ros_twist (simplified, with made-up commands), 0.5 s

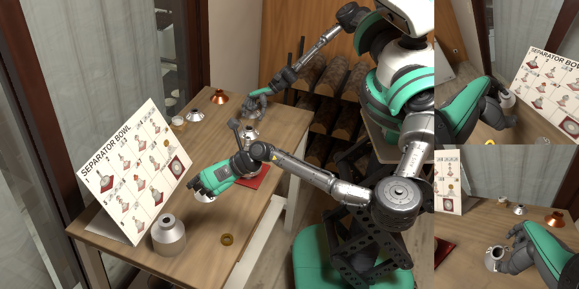R 443 -293 873, 21 56 -80, 93 -36 -1, 37, tips 15 11 125, 15 82 126, 6 44 74, -10 40 66, -22 39 60. L 600 265 1035, 42 -47 -77, -75 -67 0, 34, tips 15 -13 124, 15 -80 125, 6 -43 74, -10 -40 66, -22 -39 59. Base. Camera 493 1097 1846, 5 -78 -63, -100 -6 -2

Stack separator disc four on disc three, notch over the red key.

right_twist: {linear: {x: 0.016, y: 0.035, z: -0.054}, angular: {x: 0.00, y: 0.00, z: 0.00}}
right_gripper: {position: 0.028}
right_thumb: {thumb_x: 0.001, thumb_y: 0.012, thumb_z: -0.001}
right_index: {index_x: 0.000, index_y: -0.008, index_z: -0.001}
right_middle: {middle_x: 0.000, middle_y: 0.000, middle_z: 0.000}
right_ring: {ring_x: 0.000, ring_y: 0.000, ring_z: 0.000}
right_little: {little_x: 0.002, little_y: 0.000, little_z: -0.003}
left_twist: {linear: {x: 0.000, y: 0.000, z: 0.000}, angular: {x: 0.00, y: 0.00, z: 0.00}}
left_gripper: {position: 0.034}
left_thumb: {thumb_x: 0.000, thumb_y: 0.000, thumb_z: 0.000}
left_index: {index_x: 0.000, index_y: 0.000, index_z: 0.000}
left_middle: {middle_x: 0.000, middle_y: 0.000, middle_z: 0.000}
left_ring: {ring_x: 0.000, ring_y: 0.000, ring_z: 0.000}
left_little: {little_x: 0.000, little_y: 0.000, little_z: 0.000}
cmd_vel: {linear: {x: 0.000, y: 0.000}, angular: {z: 0.000}}
